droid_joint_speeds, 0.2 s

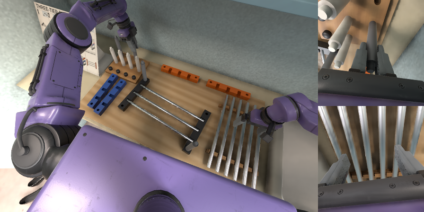R joints 136 68 28 126 70 78 -154, 399 -300 84, 0 0 -100, 0 100 0, 94. L joints 107 28 27 39 6 -90 -78, 649 369 129, -2 -25 -97, 100 -8 0, 21. Torso joints 741. Base. Head 20 64. Camera 108 21 635, 41 15 -90, 34 -94 0

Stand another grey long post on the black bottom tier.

[0.01, 0.01, -0.01, 0.01, -0.01, 0.00, 0.00, 0.00, 0.19, 0.04, -0.01, 0.07, 0.02, -0.17, 0.03, 1.00, 0.000, 0.000, 0.000, 0.00, 0.00, 0.00]
